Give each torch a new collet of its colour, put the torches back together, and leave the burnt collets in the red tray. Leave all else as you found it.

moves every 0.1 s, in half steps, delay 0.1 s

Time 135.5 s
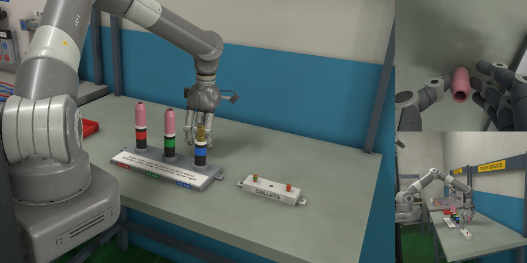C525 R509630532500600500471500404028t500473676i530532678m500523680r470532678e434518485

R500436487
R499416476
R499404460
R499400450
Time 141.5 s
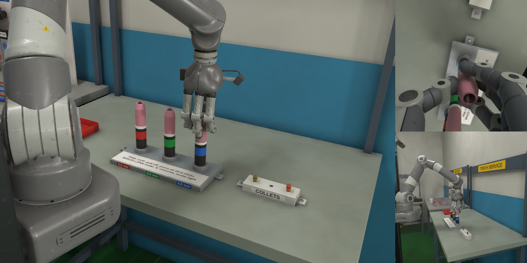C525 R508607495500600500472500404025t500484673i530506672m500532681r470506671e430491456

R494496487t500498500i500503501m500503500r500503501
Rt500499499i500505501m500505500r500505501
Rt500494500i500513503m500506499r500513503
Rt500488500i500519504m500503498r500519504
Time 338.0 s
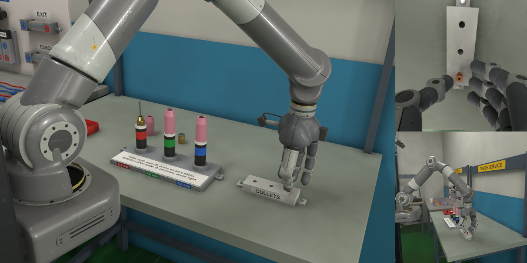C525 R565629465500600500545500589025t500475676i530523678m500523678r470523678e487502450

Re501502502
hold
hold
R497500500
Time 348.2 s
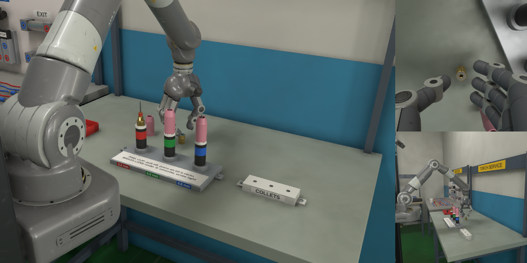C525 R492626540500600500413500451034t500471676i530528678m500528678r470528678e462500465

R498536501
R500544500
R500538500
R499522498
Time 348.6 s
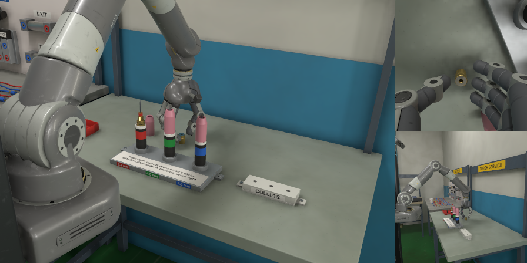C525 R492634540500600500413500451034t500471676i530528678m500528678r470528678e463504468

R499508498
R500500500
hold
Rt500507500m500497501
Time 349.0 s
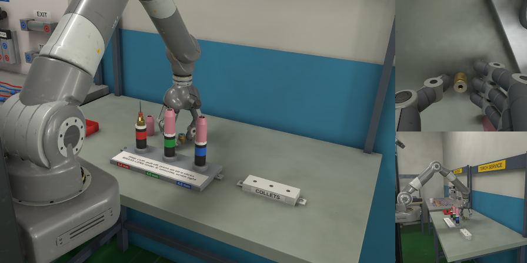C525 R492636540500600500413500451034t500471676i530528678m500528678r470528678e464504469

hold
Rm500497501
Rm500497501
Rm500497501
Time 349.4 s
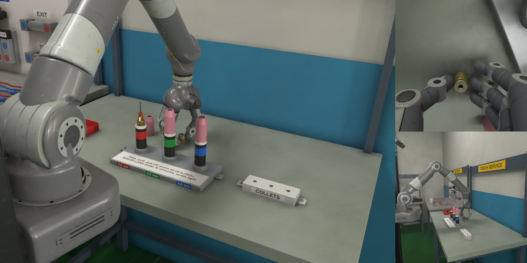C525 R492636540500600500413500451024t500477676i530528678m500525679r470528678e464504469

Rm500497501
Rm500496500
Rm500495500
Rm500495499
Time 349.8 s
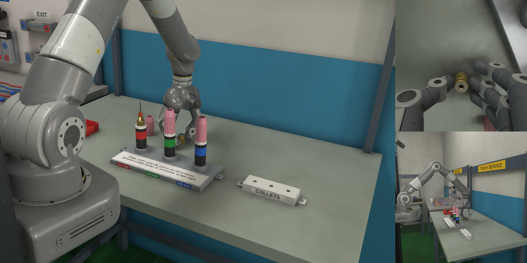C525 R492636540500600500413500451020t500477676i530528678m500521680r470528678e464504469

Rm500495499
Rt500500499m500494499
hold
Rt500501498
R500496500t500503498
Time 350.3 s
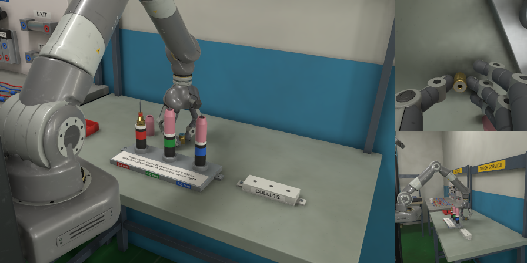C525 R492636540500600500413500451018t500476676i530528678m500518680r470528678e464504469

R500480500t500504498
R499460498t500505499
R491434492
R483414485e473458460
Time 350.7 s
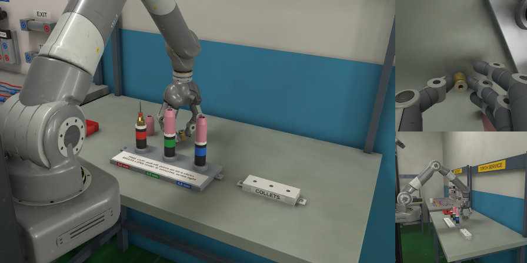C525 R492629540500600500413500451017t500477675i530528678m500518680r470528678e462500464

R473402478e466452451
R466398471
R462396469
R460398465
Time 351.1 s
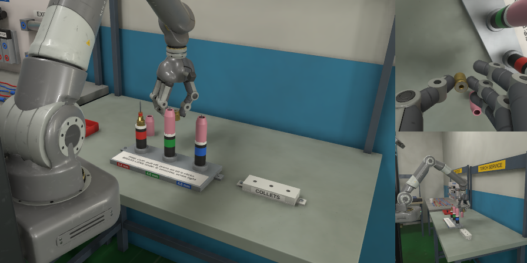C525 R485608535500600501413501451017t500478675i530528678m500518680r470528678e455489451

R451408460
R441424452
R432450444
R431476442
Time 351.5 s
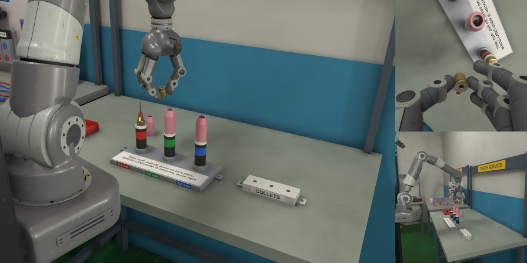C525 R474589525500600501413501451017t500478675i530528678m500518680r470528678e447481435

R444492452
R462500469
R480502485
hold
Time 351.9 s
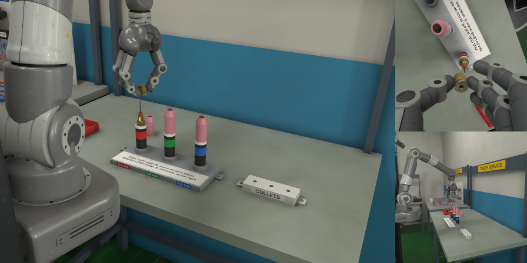C525 R464587517501600501413501451017t500478675i530528678m500518680r470528678e444478428

hold
hold
R503514500493500511500
R504528502489500519500
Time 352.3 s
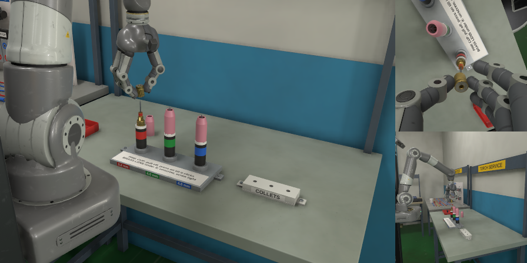C525 R463588516499600500413499450017t500478675i530528678m500518680r470528678e445479429

R505542503491500515500
R500546500
R498540497
R502534499
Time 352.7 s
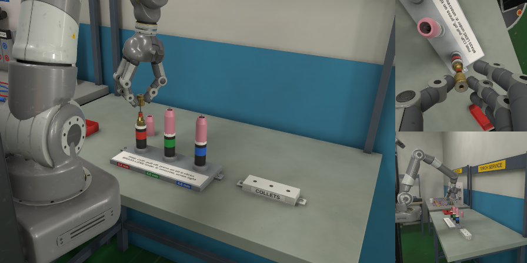C525 R463596516491599494414489451017t500478675i530528678m500518680r470528678e448481436

R502530499
R500526500
R500522500
R500516500
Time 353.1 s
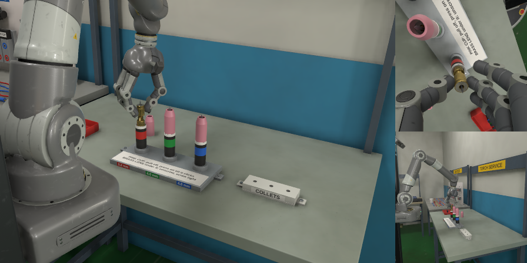C525 R463603516491599494414489451017t500478675i530528678m500518680r470528678e449482439

R499508498
hold
R502500499
hold
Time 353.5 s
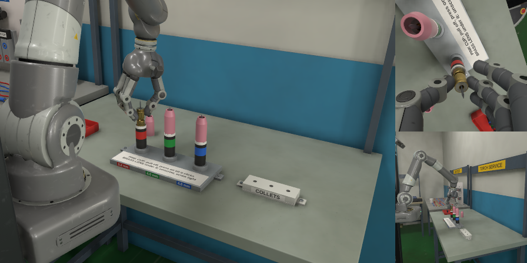C525 R463605516491599495414489451017t500478675i530528678m500519680r470528678e449483439

R502500499502500499500t500498501i500496500m500494498r500496500
R502500499503500495500i500488500r500488500
R503500500505500491500i500488500r500488500
R504500502506502488500t500501500i500501500r500501500
R505502503506504488500t500514495i500498498m500487495r500499498
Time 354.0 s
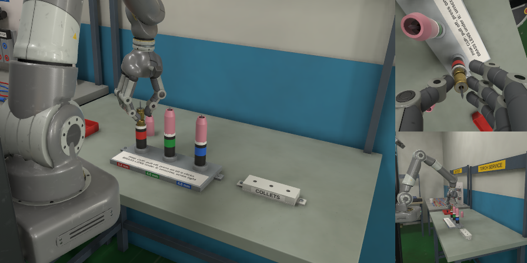C525 R463605516494600497413493451019t500476676i530519678m500519680r470519678e448482438

R505502503504514492500t500527487i500492495m500479491r500492495
R507500502502530496500t500534482i500484493m500473488r500484493
R504500499502560499500t500530484i500488495m500471488r500488495
R500500497502588499500i500492497m500466486r500492497e484498500
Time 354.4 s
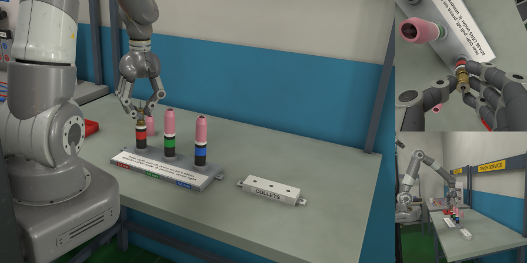C525 R464605516500600499406500467014t500485673i530509673m500523680r470509673e446481436

R499498496502598499500t500527485i500496499m500463485
R498498497500600497500r500498500
R498500497499600498500
R498500497499600498500
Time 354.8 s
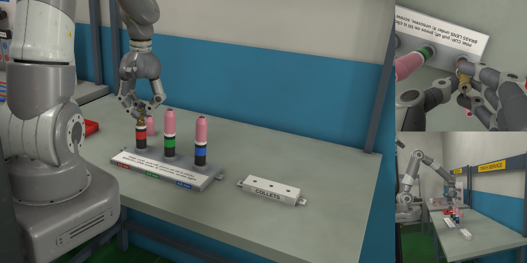C525 R464605515500600500409500540014t500486673i530503671m500523681r470504671e443481436

R496500498499602498500
R497500500500600497500m500462484r500499500
R497500500500596497500
R497500500499596498500
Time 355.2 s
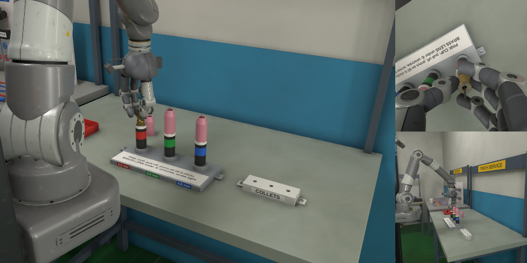C525 R463605515500600501462499593014t500486673i530503671m500523681r470503671e441480436

R497500502497596500500
R497500502497598500500e483502508
R497500502499598498500
R500500503499600498500
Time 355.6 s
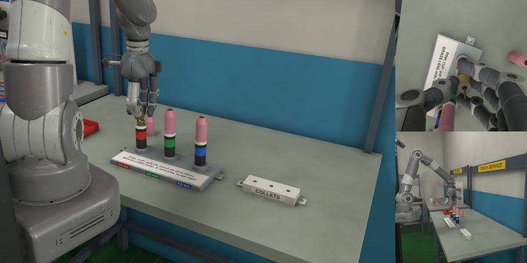C525 R462605515500600500526500597014t500486673i530503671m500523681r470503671e439481436

R500500503500602500500
R501500504498600501500
R501500504498600501500
R502500503498602501500
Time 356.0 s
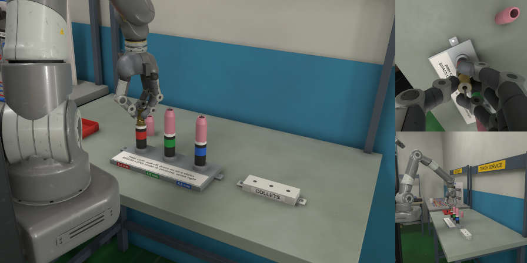C525 R462605516500600500590499543014t500486673i530503671m500523681r470503671e436481438

R502500503500602500500e480506511
R504500502500600500500t500527486m500461484
R504500502500600503500
R504500502500604503500
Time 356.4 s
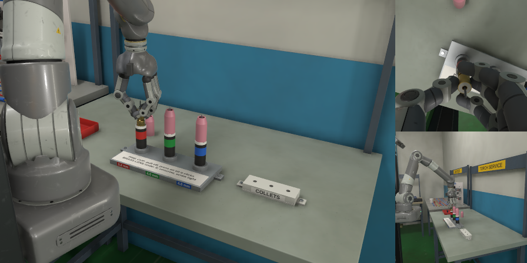C525 R462605517501600500595499467014t500486673i530503671m500523681r470503671e432482439

R506500501500606500500
R506500501500606500500
R504500499501606502500t500526487i500500501e474508513
R506500498501606502500
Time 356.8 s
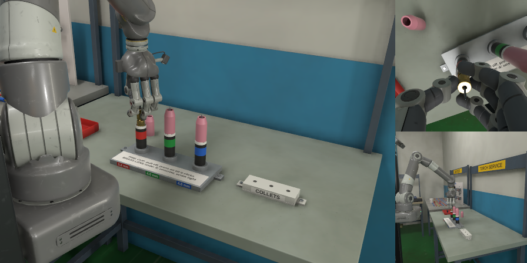C525 R462605517501600500542499409014t500485674i530503671m500523681r470503671e427483442

R506502498501608502500t500524488m500462484r500501501
R503502498500582500500t500524488i500501500m500463484
R502500499502536499500t500522489i500502501m500464485r500502501
Rt500521490r500502501
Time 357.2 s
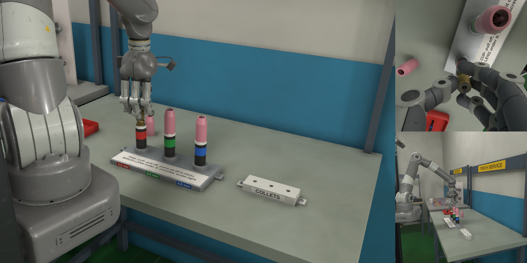C525 R463605517500600499479499402014t500485674i530503672m500523681r470504672e422485444

Rt500520491i500502501m500465486r500502501
Rt500519491m500470488
Rt500509496m500483495
R500502497t500500499i500499500m500500501r500499500
R499502496501498502500t500499500i500501500m500501500r500501500
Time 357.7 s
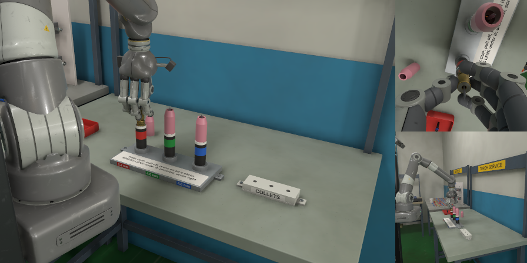C525 R463605517500600500476500403015t500484675i530506673m500523681r470505673e422485443

R499502493t500498500i500503500m500503500r500503500
R499502493500490500500t500497500i500504500m500504499r500504500
R498500494500478500500t500494500i500510502m500506498r500510502
R498500497500452500500t500493500i500512504m500502498r500512504
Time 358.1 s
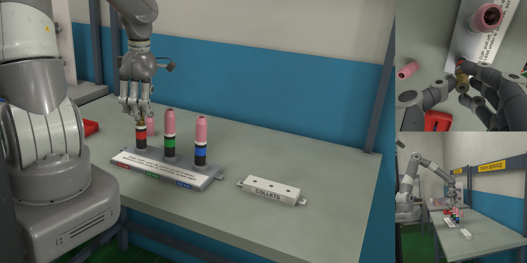C525 R463606516500600500482500402024t500479675i530508673m500526681r470508673e423484442

R500500500500418500500t500493500i500512504m500499498r500512504
R501500502500400500500t500496501i500508503m500497499r500508503
R500498500500396500500t500499500i500505501m500497499r500505501
R499498498500394500500t500501500i500503501r500503501
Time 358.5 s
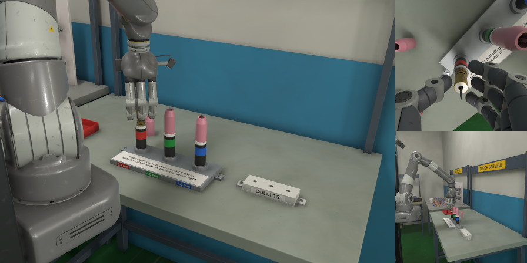C525 R463606516500600500543500410031t500472676i530521677m500526679r470521677e429483440

R500500500500396500500
R501500502500396500500
R502500499500396500500
R500500497501398502500
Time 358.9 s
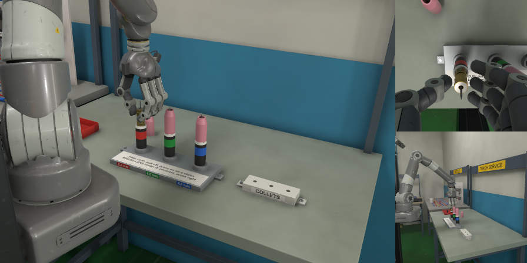C525 R463606516500600500595499469028t500473676i530523678m500525678r470523678e434482439

R500498500501400502500
R501498502500400500500
R500500500500400500500
R499500498498400501500
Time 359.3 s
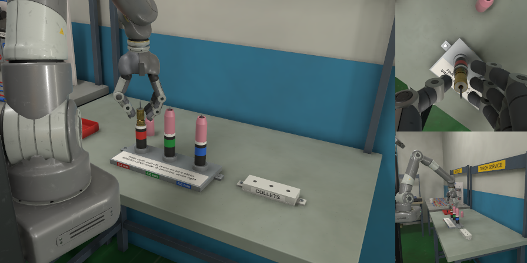C525 R463605516500600500593500536028t500473676i530524678m500525678r470523678e436481438

R500500500500400500500e506500501
R500500500500400500500
R499500498500400500500
R502498499500398500500
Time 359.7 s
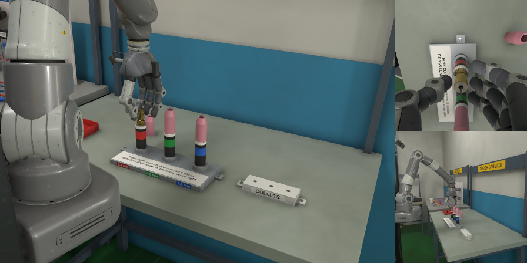C525 R463605516500600500533500594028t500473676i530524678m500525678r470523678e439481437

R503500500500398500500
R500500500500400500500
R500500500500400500500
R500498500500400500500
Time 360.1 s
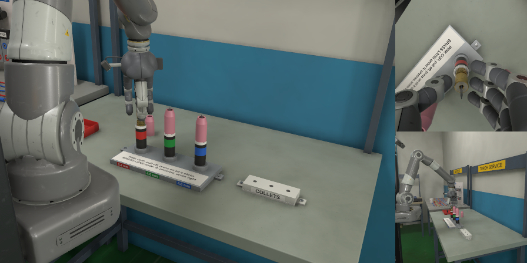C525 R463605516500600500466500594028t500473676i530524678m500525678r470523678e441481437

R500498500500400500500
R500500500500400500500
R500500500500400500500
R500500500500400500500
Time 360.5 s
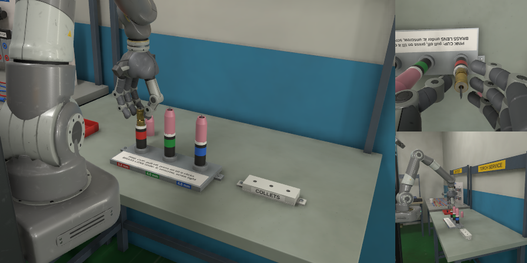C525 R463605516500600500406500535028t500473676i530524678m500525678r470523678e444481436

R500500500500400500500
R502500499500400500500e503502500
R502500499500414500500
R498500501500454500500
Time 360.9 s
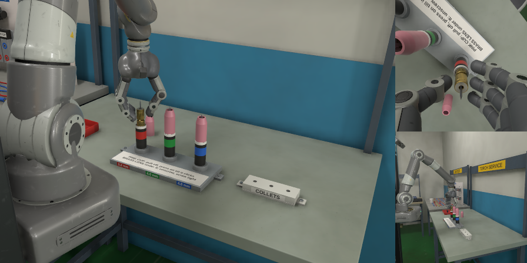C525 R463605516500600500408500461028t500473676i530524678m500525678r470523678e445481436

hold
hold
hold
Rt500506500i500494500m500493500r500493500
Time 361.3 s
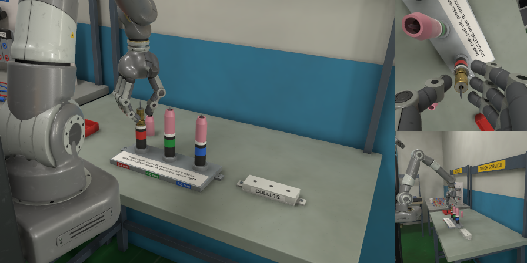C525 R463605516500600500413500450028t500473676i530524678m500525678r470523678e446481436

Rt500503500i500499500m500499500r500499500
R503500500t500509497i500495498m500495498r500495498
R504500502500502500500t500521491i500488496m500488496r500489496
R504500502t500532484i500482493m500481493r500482493
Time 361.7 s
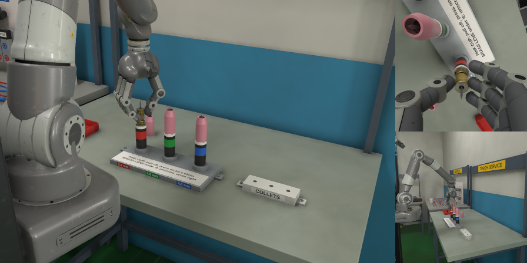C525 R463605516500600500413500451019t500479674i530519677m500521678r470519677e446481436

R504498502500504500500t500530484i500484494m500479492r500484494
R500498500500514500500t500528485m500475491r500490496
R499498498500530500500t500526486i500495499m500472490r500495499
R498498497500560500500m500471489
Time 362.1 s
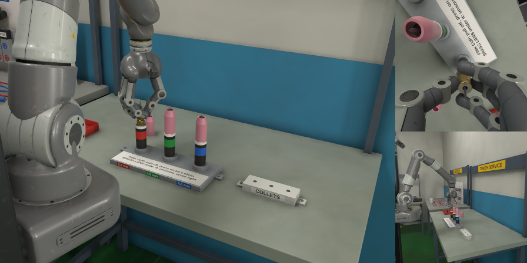C525 R464606517500600500409500458015t500486673i530502671m500524678r470501671e446481437

R496498495500588500500i500498500m500470489r500498500
R496498495499600498500t500526487m500469489
R496498495500602497500
R495498497500602497500
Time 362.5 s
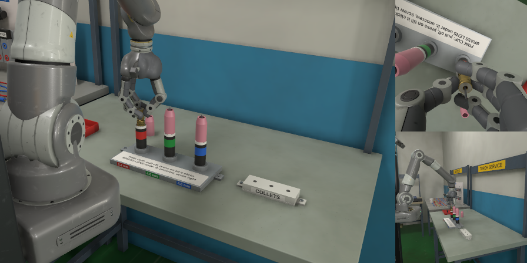C525 R464605516500600500405500531015t500487673i530499671m500525679r470499671e444481436

R493498498500602500500t500526486i500498500m500467488r500498500
R494500499500602500500
R494500499499600498500t500525486i500499500m500468488r500499500
R494500502499598498500t500523489i500501501m500469489r500501501
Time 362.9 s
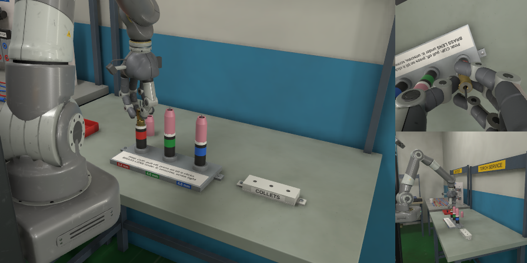C525 R464605515499600500454500589015t500487673i530498671m500525679r470498671e442481436

R494500502499598498500t500521489i500502501m500470489r500502501e482500504
R497500502499600498500t500520491i500503502m500471490r500503502
R497500502499602498500t500518491i500503501m500472490r500503501
R498500504499602498500t500517492i500503502
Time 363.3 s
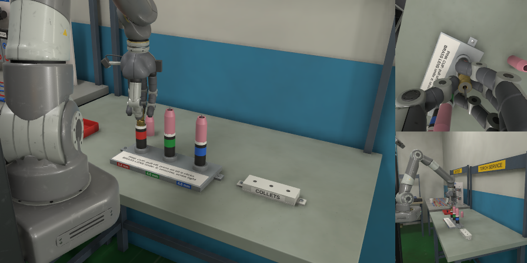C525 R463605515500600500517500598015t500486674i530500672m500524679r470500672e440481436

R498500504499602498500t500517492m500474491r500503501
R498500504500602500500t500516493i500502501
R500500503500602500500
R501500504500602500500t500515493m500475491r500501501
